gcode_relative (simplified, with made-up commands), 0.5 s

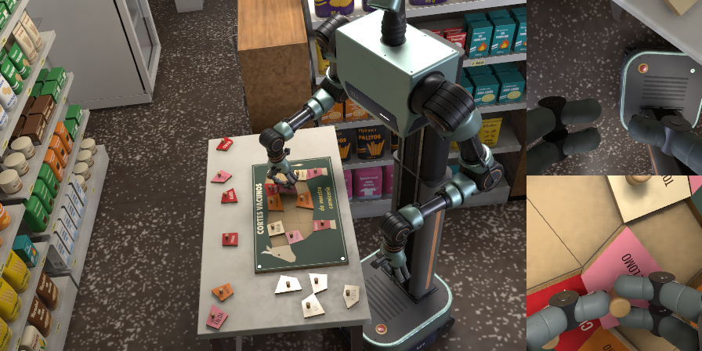R 276 -314 850, -9 6 -99, -52 85 10, 2, tips 0 -11 129, 12 8 131, -12 9 131. L 249 258 899, 0 0 -100, 0 -100 0, 18, tips 0 18 129, 12 -17 131, -12 -17 131. Base. Camera 965 987 2375, -30 -65 -70, -84 52 -12

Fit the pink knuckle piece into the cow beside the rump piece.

T1 G91 G1 X1.2 Y-0.8 Z-8.5 A0.0 B-0.2 C0.1 S0.0
T2 G91 G1 X0.0 Y0.0 Z0.0 A0.0 B0.0 C0.0 S18.2
